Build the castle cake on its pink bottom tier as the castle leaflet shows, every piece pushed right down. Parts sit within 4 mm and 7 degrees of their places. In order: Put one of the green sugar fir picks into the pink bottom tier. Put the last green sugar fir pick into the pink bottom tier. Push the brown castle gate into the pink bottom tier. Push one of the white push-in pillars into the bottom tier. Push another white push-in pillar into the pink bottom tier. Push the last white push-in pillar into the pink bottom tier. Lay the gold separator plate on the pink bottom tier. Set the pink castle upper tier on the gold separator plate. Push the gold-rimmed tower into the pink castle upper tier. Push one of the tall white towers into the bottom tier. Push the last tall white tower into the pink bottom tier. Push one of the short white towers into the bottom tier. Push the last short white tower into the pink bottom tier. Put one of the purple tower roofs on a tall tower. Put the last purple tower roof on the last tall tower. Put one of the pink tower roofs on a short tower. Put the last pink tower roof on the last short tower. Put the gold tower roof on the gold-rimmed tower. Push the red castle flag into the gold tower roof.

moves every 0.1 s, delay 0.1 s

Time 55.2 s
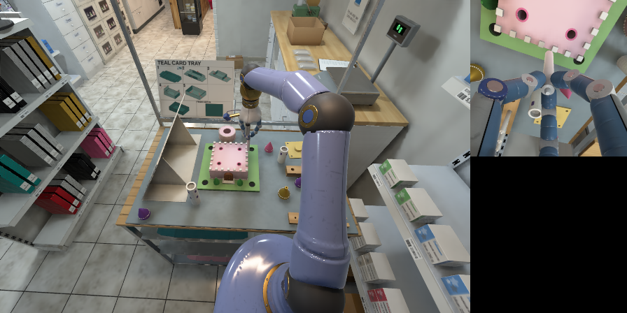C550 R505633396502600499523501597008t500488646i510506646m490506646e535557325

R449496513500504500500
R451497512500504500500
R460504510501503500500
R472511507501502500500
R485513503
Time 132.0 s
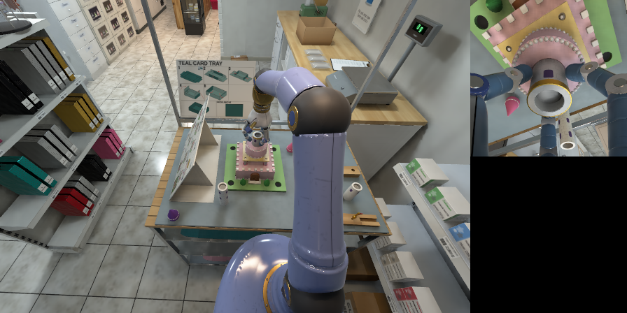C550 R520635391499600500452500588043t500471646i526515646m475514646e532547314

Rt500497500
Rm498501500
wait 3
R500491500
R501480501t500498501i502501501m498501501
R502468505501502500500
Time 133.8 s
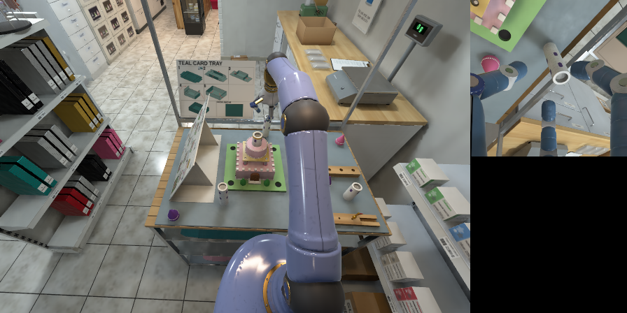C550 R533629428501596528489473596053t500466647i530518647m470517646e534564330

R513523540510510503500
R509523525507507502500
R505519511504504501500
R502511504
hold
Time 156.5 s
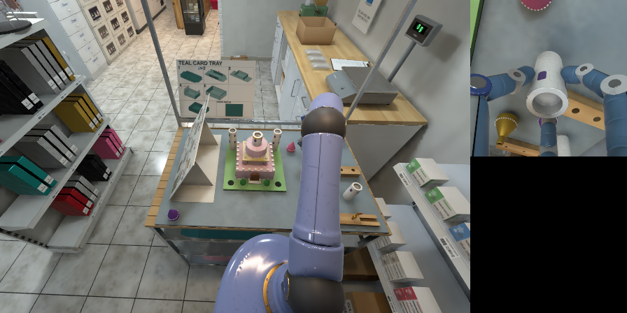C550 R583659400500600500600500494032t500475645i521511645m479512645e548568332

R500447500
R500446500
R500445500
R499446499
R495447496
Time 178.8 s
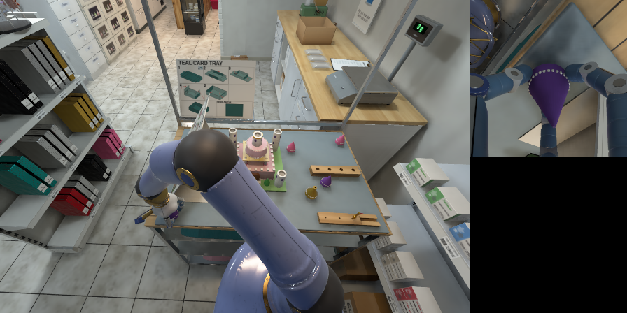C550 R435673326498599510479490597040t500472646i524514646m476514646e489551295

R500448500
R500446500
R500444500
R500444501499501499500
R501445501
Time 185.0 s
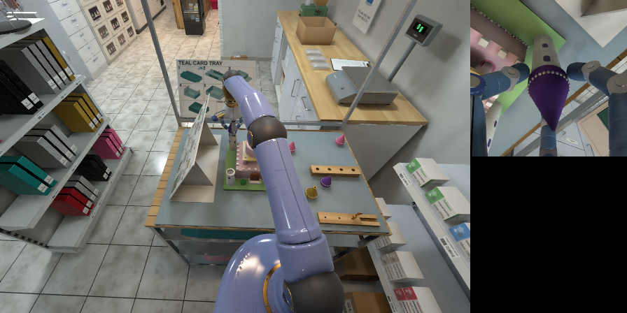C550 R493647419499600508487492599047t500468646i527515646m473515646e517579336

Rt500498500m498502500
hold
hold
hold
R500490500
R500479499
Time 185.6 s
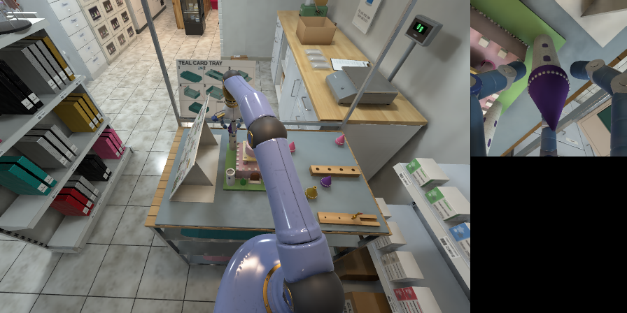C550 R493645419499600508487492599054t500465646i530517646m470517646e517578335

R500467498
R501459497t500498500i502501500m498501500
R503451493500501500500
R507448488
R516449486500501501500
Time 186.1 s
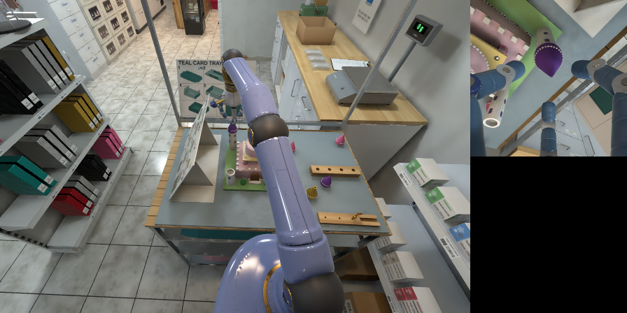C550 R495623416499600509488491599058t500463646i532518646m468518646e518573333

R526456487500502501500
R538476487
R546496485499502500500
R549510480499502500500
R549518477500503501500
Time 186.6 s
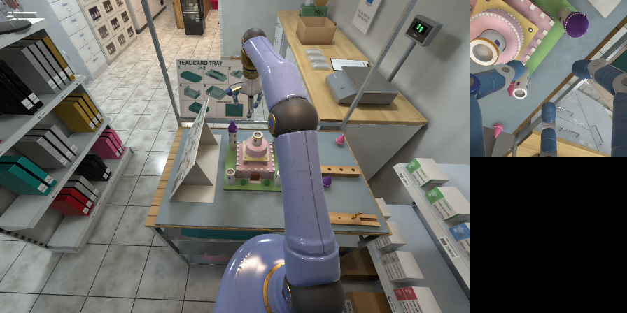C550 R512613409498600509491491599058t500463646i532518646m468518646e526559325

R548521476
R547521476499502500500
R547522476499503500500
R547522477
R547521476500502501500
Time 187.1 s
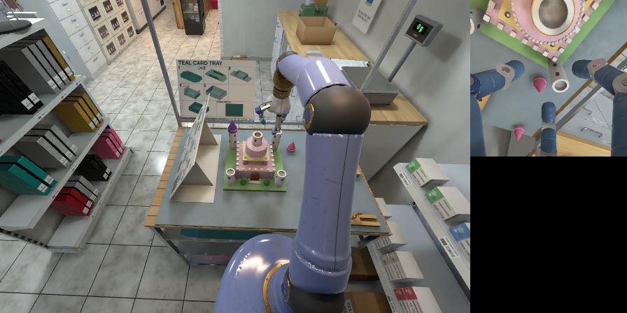C550 R537624397497600509496491599058t500463646i532518646m468518646e538545312

R546521477499503501500
R547521477499503500500
R547521477500502500500
R547522476500502500500
R547522476499503500500
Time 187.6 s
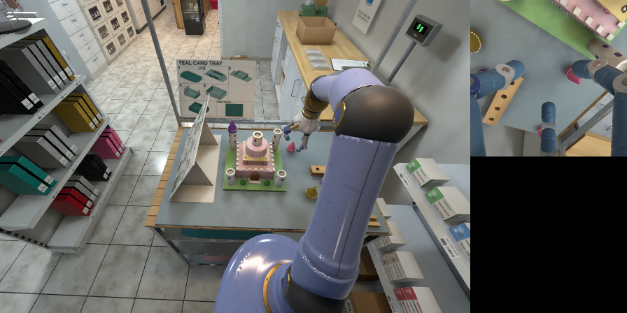C550 R562636385496599509500491600058t500463646i532518646m468518646e547542306

R547522476
R546522477500502501500
R547522477500502501500
R546522477500502500500
R542524478
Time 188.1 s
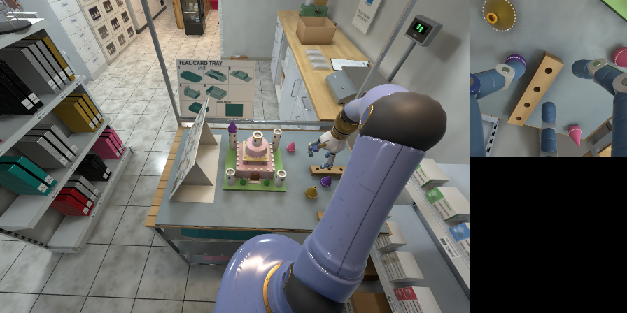C550 R587648373495599509504491600058t500463646i532518646m468518646e558543304

R535525482500502500500
R523524489
R511520495
R502512498
hold
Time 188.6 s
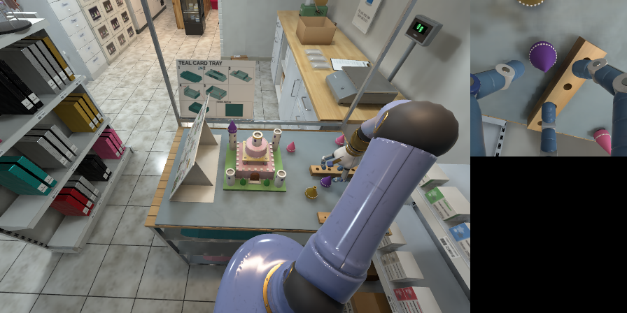C550 R600660366495599509506491599058t500463646i532518646m468518646e567548306

hold
hold
R500506500
R499514500
R499522500
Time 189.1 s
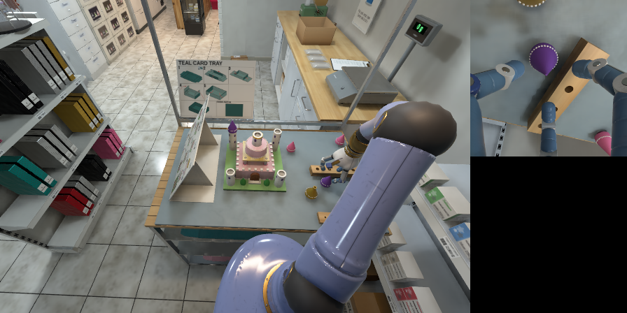C550 R600662366495599509506491599058t500463646i532518646m468518646e568548307

R499525500
R499527499
R500526500
R500522500
R500516500
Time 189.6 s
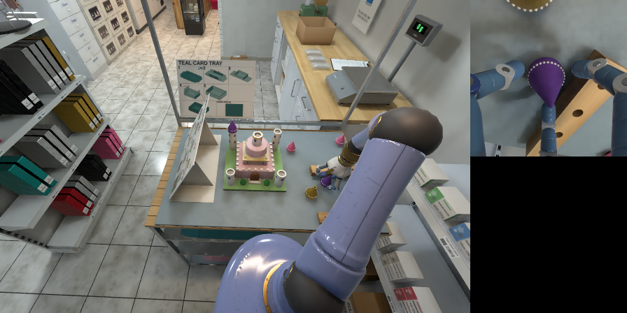C550 R599675366495599509506491599058t500463646i532518646m468518646e571554312

R500509499
R500503500
hold
Rt500502500i498499500m502499500
Rt500507500i493496500m507496500
Rt500511500i490495500m510494500
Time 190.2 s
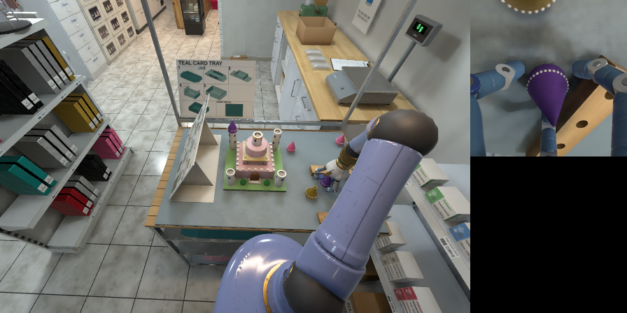C550 R599679366495599509506491599058t500463646i532518646m468518646e572557313

Rt500511500i491495500m509495500
Rt500502500i496498499m504498499
Rt500505498i492495497m508495497
Rt500509496i486492494m513492494
Ri487493494
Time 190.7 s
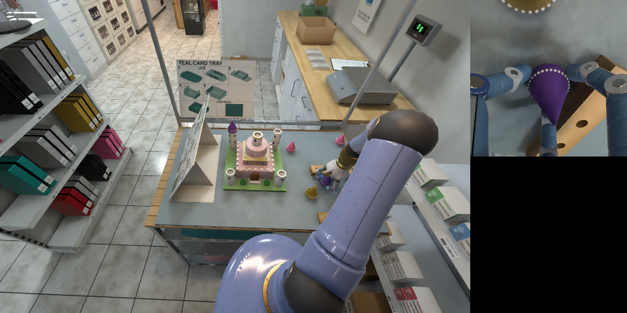C550 R599678366495599509506491599041t500471646i525514646m475514646e572557313

hold
Ri488494495
Rm513494495
Ri489494496
hold
R500498500
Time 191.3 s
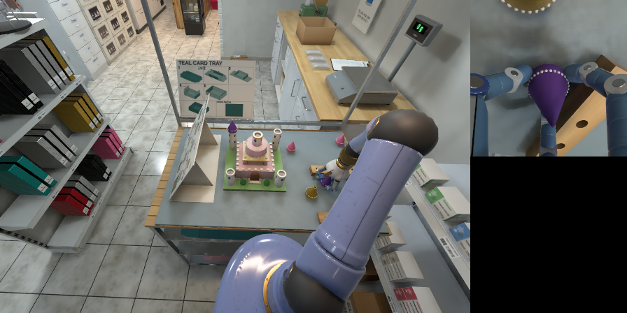C550 R599679366495599509506491599040t500472646i524513646m476513646e572557313

R500491500
R498483502
R490475509
R481470519
R473472527499499500500
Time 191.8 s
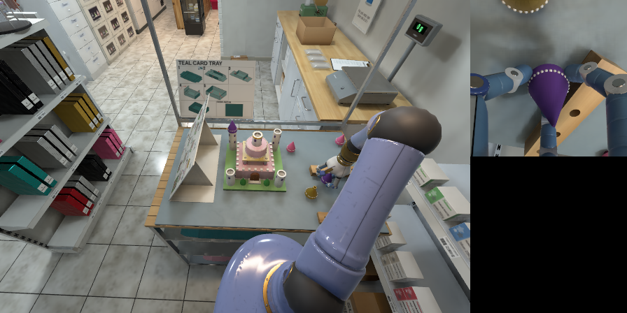C550 R598672368495599509506491599040t500472646i524513646m476514646e569553312

R468475531
R466476534499499500500
R467476534
R467477534500499500500
R466477534500499500500
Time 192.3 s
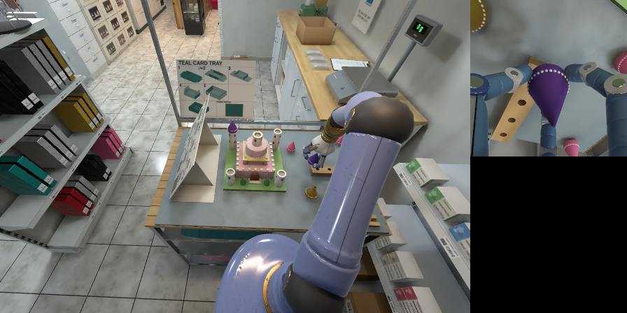C550 R580657386495600508504492600040t500472646i524514646m476514646e557552316

R465477534
R466477534500499500500
R467477533
R467477533500499500500
R466477534500499499500
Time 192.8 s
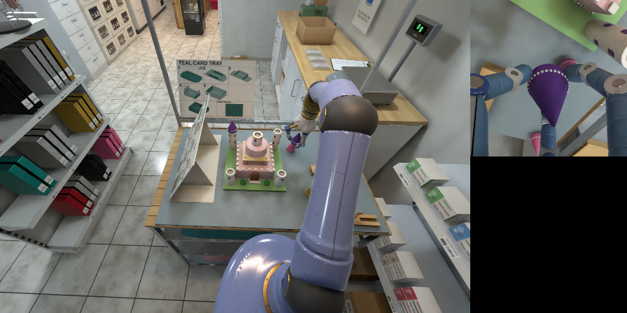C550 R562644403496600507503493600040t500472646i524514646m476514646e548558324

R468479532
R472488527
R479498521
R488506513
R496510505
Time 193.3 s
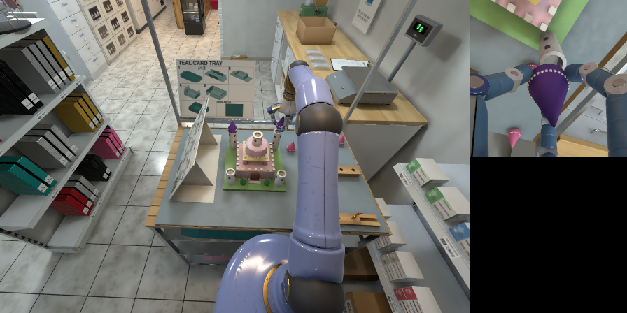C550 R548638416497600506502494600040t500472646i524514646m476514646e543567332

R500507500
R501503500
hold
hold
R500504498500500501500
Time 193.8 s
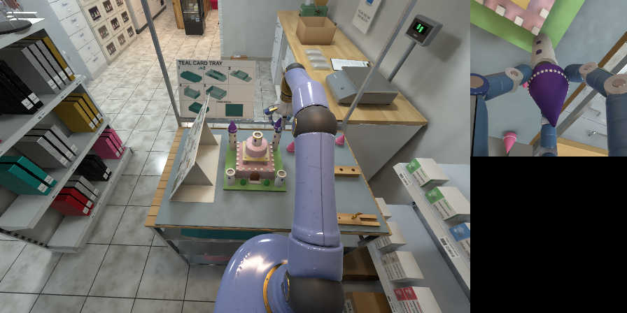C550 R547641418496600507502493600040t500472646i524514646m476514646e542569333

R500508497
R500508498
R500506499
R500506500
R500506500
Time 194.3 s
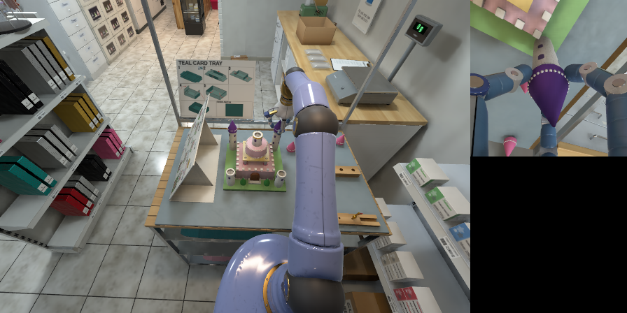C550 R547644417495600507502493600040t500472646i524514646m476514646e543569333

R500507500
R500508500
hold
hold
R500503500
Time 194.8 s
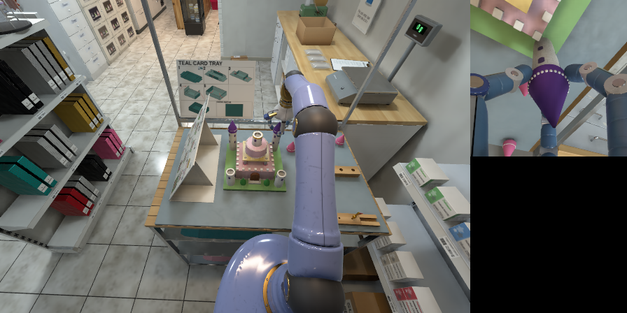C550 R547646417495600507502493600039t500472646i524514646m476514646e543569333

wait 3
R500502500t500506498i491495497m509495497
Rt500502499i497498499m503498499
Rt500499500i501500500m499500500
Rt500499500i501501500m499501500
Rt500498500i501501500m499501500
Rt500498500i502501500m498501500
Rt500496500i503502500m497502500
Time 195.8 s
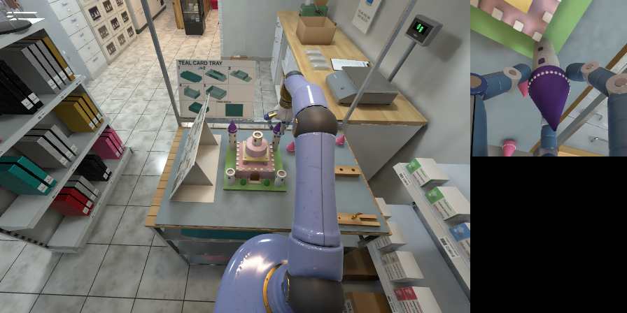C550 R547647417495600507502493600044t500470646i526515646m474515646e543569333

Rt500497500
Rt500497500i503502500m497502500
hold
hold
Rt500499500
Rt500499501
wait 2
R500490500
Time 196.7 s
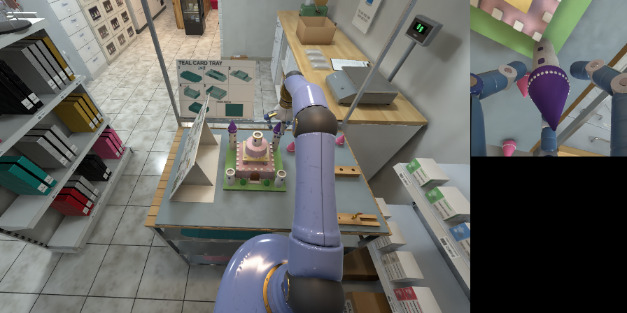C550 R547647417495600507502493600054t500465647i530517646m470517646e543569333

R500479500
R500467500i501501500
R503461500t500498500i502502500m498501500
R519465500501500502500
R536478500502500505500
